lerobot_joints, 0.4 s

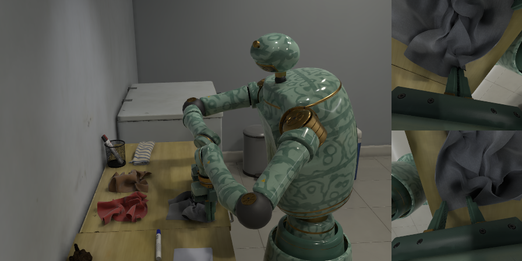R joints 96 4 -98 106 110 -103 38, 393 47 764, 0 -1 -100, 99 11 0, 39. L joints 69 49 -68 132 110 -124 43, 395 187 764, 0 0 -100, -97 -23 1, 2. Torso joints 186. Base. Camera 475 1404 1482, -3 -94 -33, -100 4 -3
{"right_j1.pos": 95.8, "right_j2.pos": 4.3, "right_j3.pos": -97.7, "right_j4.pos": 105.5, "right_j5.pos": 110.1, "right_j6.pos": -102.9, "right_j7.pos": 38.4, "right_grip.pos": 35, "left_j1.pos": 68.6, "left_j2.pos": 49.1, "left_j3.pos": -68.5, "left_j4.pos": 132.1, "left_j5.pos": 110.3, "left_j6.pos": -123.5, "left_j7.pos": 42.7, "left_grip.pos": 2, "t1.pos": 186.2, "forward.pos": 0.0, "left.pos": 0.0, "turn_left.pos": 0.0}

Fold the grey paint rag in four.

{"right_j1.pos": 95.6, "right_j2.pos": 4.3, "right_j3.pos": -97.8, "right_j4.pos": 105.4, "right_j5.pos": 109.8, "right_j6.pos": -102.8, "right_j7.pos": 38.2, "right_grip.pos": 31, "left_j1.pos": 68.3, "left_j2.pos": 49.1, "left_j3.pos": -68.4, "left_j4.pos": 131.9, "left_j5.pos": 110.1, "left_j6.pos": -123.4, "left_j7.pos": 42.4, "left_grip.pos": 3, "t1.pos": 185.7, "forward.pos": 0.0, "left.pos": 0.2, "turn_left.pos": 0.0}
